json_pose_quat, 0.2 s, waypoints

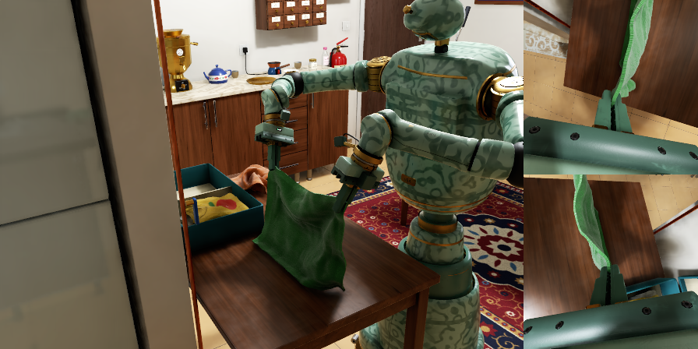R 542 -149 1026, 33 47 -82, 93 0 37, 3. L 542 168 1025, 36 -21 -91, -93 1 -37, 3. Base. Camera 1138 946 1520, -42 -82 -38, -88 47 -5
{"right": {"position": [0.542, -0.149, 1.026], "rotation": [0.042, -0.642, -0.705, -0.299], "gripper": 0.003}, "left": {"position": [0.542, 0.168, 1.025], "rotation": [0.061, -0.673, 0.707, -0.207], "gripper": 0.003}, "base": [0.000, 0.000, 0.000]}

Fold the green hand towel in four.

{"right": {"position": [0.518, -0.148, 1.009], "rotation": [0.051, -0.646, -0.704, -0.290], "gripper": 0.000}, "left": {"position": [0.517, 0.169, 1.009], "rotation": [0.046, -0.674, 0.711, -0.196]}, "base": [0.000, 0.001, 0.000]}
